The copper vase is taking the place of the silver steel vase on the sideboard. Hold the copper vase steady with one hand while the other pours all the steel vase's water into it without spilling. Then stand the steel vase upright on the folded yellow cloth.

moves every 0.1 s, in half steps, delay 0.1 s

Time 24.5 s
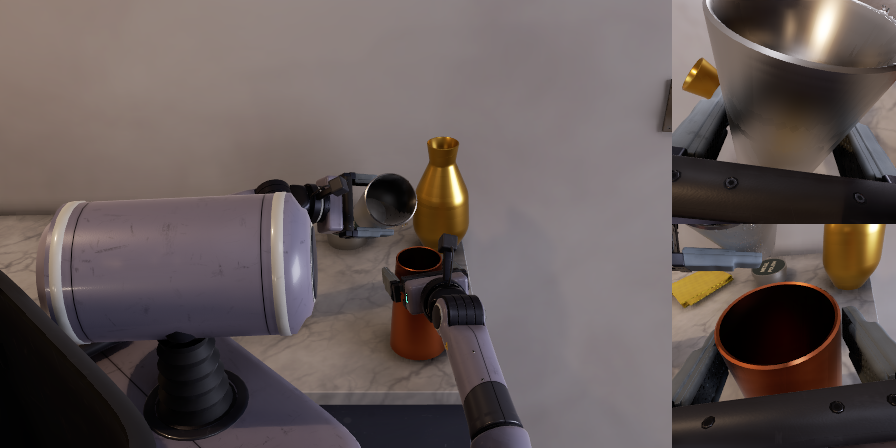C530 R528680516483526595598500518094e541679393 L515667549589528537503576435082e397656505

L427514563479474483500
L427514563479476483500
L427514565479474481500
L427514565479474481500
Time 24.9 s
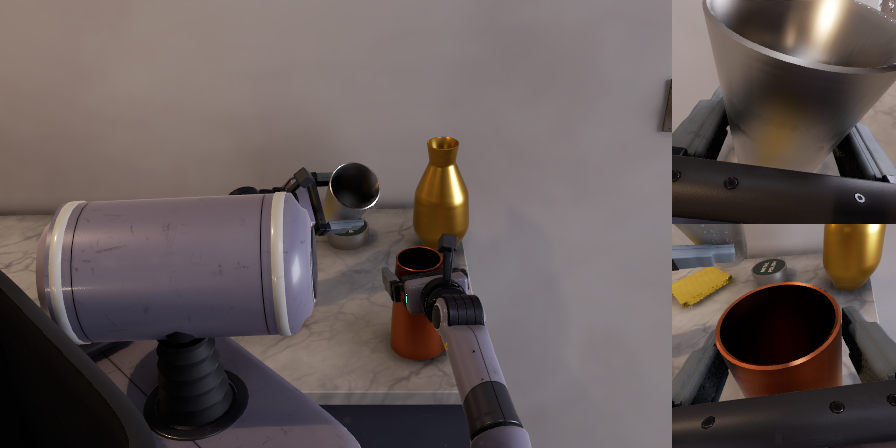C530 R528680516482526595598500518094e541679393 L501669560585524547523564427082e390658502

R500500498 L427514563479476481500
R502498490 L427514563479476481500
R503494478 L425516563479474481500
R508488460 L425516565479474483500
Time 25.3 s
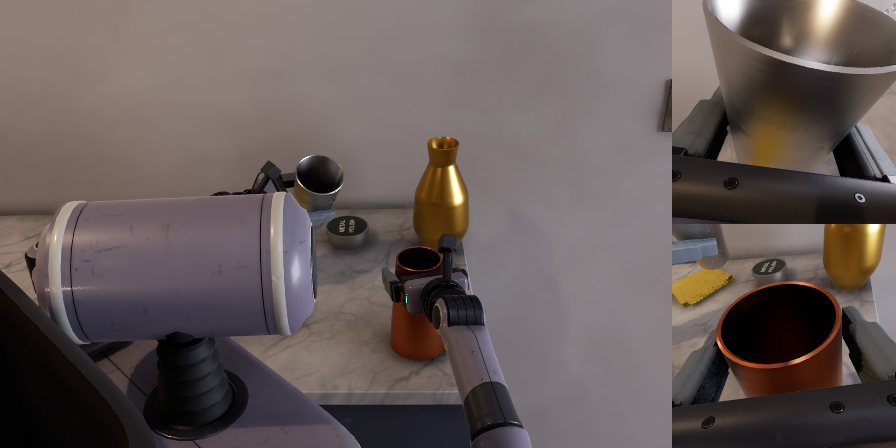C530 R528680515483526595598500518094e541680393 L486673573578520559544548424082e384659500

R508484442 L425516563479474483500
R513478424 L427516563479474481500
R513468410 L423518563479474481500
R516460407 L425516563479476481500e496486500
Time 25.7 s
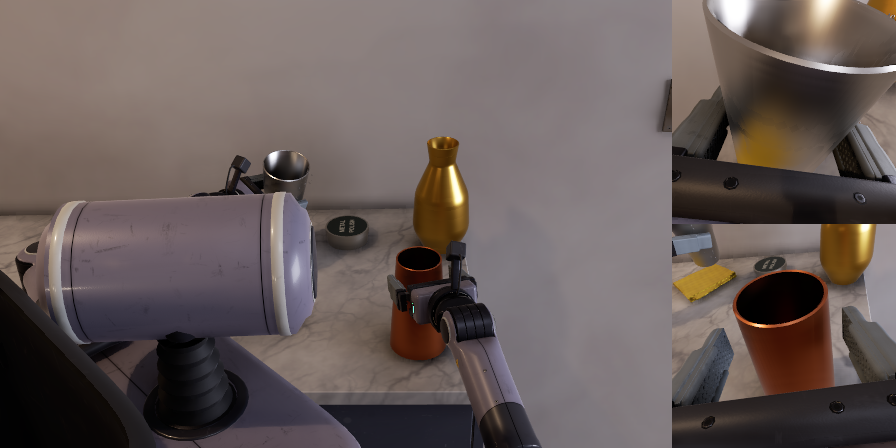C530 R531677504483526595598499518094e548684384 L470677587569521570564529429082e381659498

R514456408500498502500 L426516561479476483500e502484504
R515452411 L430522561481476483500
R515448413 L436538554481478485500
R513448414 L454546540486484487500
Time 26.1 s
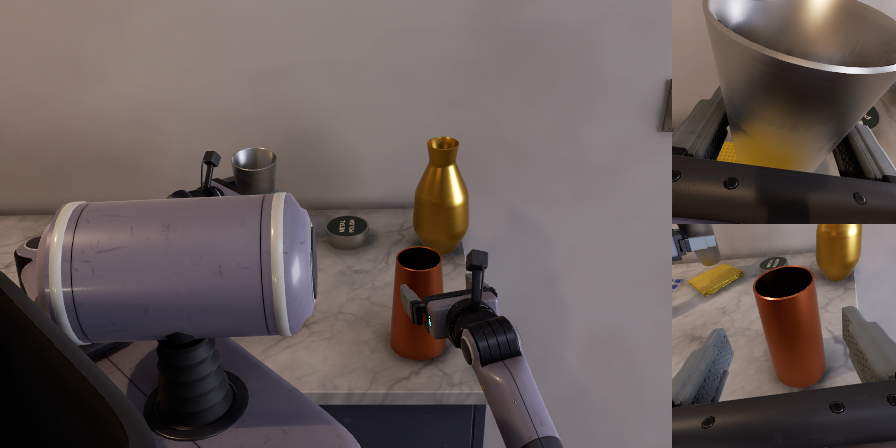C530 R534668485483526595598500518094e557686370 L454681599558524578578509438082e381657498

R513448414 L471548525492490494500
R513452424e515490467 L488544512496496498500e512520502
R510460438e520480457 L496534504e508526498
R506474456e517478463 L500526502e506526496
